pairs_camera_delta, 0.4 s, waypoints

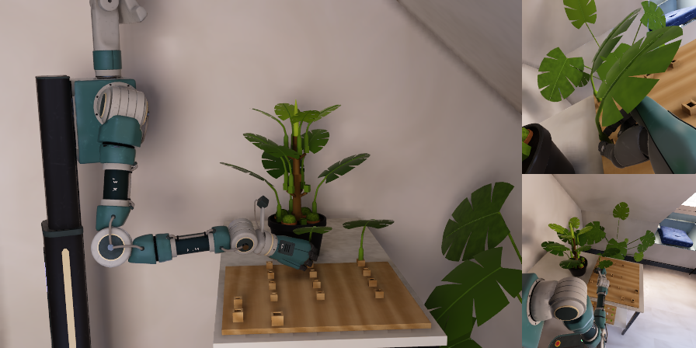R 129 215 1771, 41 31 86, 88 11 -46, 0, tips 15 35 124, 16 58 126, 6 44 72, -10 40 64, -21 39 58. Base. Camera 594, -2 -98 -19

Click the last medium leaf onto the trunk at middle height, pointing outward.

position x=+0 y=-12 z=-3 grip=-1 thumb thumb_x=+2 thumb_y=+17 thumb_z=-6 index index_x=+3 index_y=-18 index_z=-7 middle middle_x=+0 middle_y=+0 middle_z=-5 ring ring_x=+0 ring_y=+0 ring_z=-5 little little_x=+0 little_y=+0 little_z=-3 | base forward=+0 left=+0 turn_left=+0.0
